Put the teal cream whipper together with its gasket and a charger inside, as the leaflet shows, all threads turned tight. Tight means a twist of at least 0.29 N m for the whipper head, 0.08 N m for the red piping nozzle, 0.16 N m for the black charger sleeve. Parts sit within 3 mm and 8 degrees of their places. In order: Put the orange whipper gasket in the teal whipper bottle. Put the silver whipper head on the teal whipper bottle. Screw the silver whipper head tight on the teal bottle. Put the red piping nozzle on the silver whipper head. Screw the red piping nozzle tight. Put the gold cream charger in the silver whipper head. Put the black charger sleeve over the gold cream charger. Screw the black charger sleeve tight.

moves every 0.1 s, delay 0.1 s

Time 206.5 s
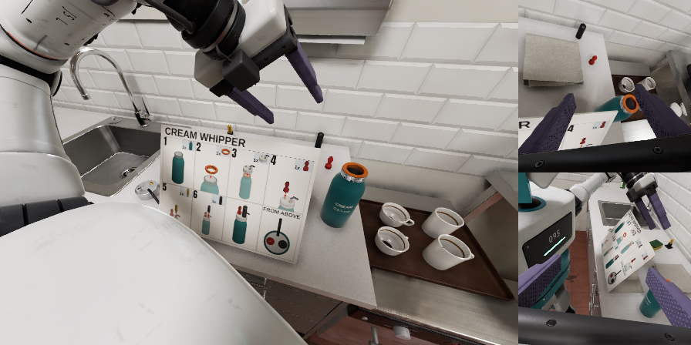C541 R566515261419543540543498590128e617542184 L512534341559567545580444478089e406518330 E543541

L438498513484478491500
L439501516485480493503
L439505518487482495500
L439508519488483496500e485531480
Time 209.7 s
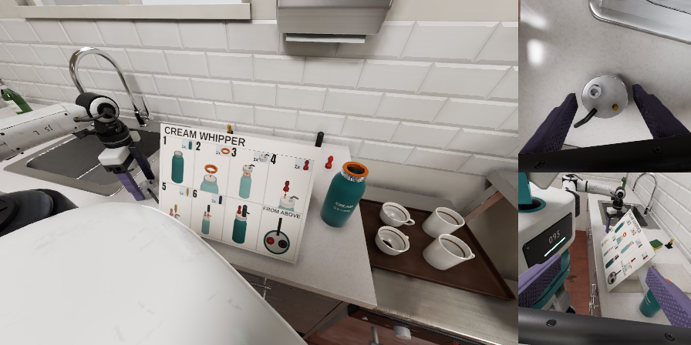C541 R566514261419543540544498590128e617541183 L406610358500600500489500599084e375541289 E543541

L500503500500500500474
hold
L500501500
hold
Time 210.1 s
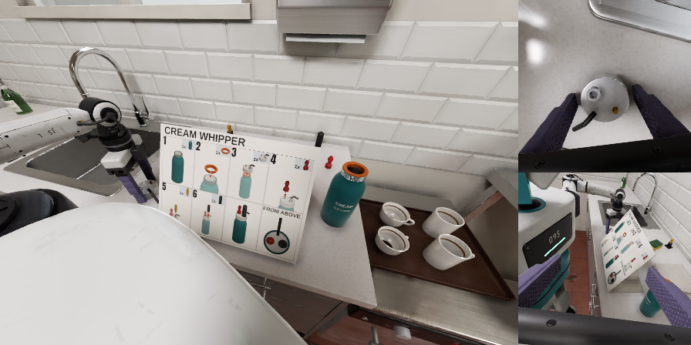C541 R566514261419543540544498590128e617541183 L406612358500600500489500599084e375541289 E543541

hold
hold
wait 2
R495510508500501501496 L502487502500503500500
R491521516501501502492 L507474505501509499500
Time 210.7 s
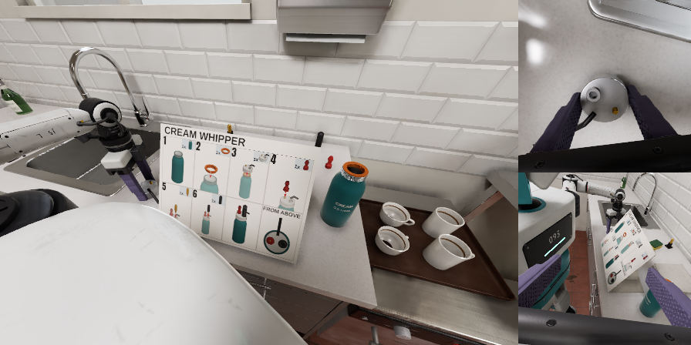C541 R566514261419543540543498590128e617541183 L406612358500600500489500599067e375541289 E543541

R489525519501501502500 L521466513502524496500e504501514
R489525519501502502496 L534463522503540493500e508504526
R489525519501502502500 L541461524506549491500e510501530
R490525518501502502497 L544461521509551490500e510501526
